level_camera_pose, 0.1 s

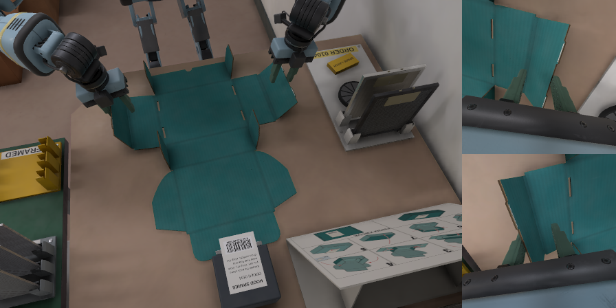R -290 727 549, 20 98 5, 95 -20 25, 42. L 142 727 664, -18 98 -5, 95 19 25, 42. Base. Camera 799, 0 87 50, 100 0 0
R428682387520598505595480525042 L535682416482598495595519525042 B500500500

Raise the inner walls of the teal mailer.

R428682387520598505595479525042 L534682416481598495595520525042
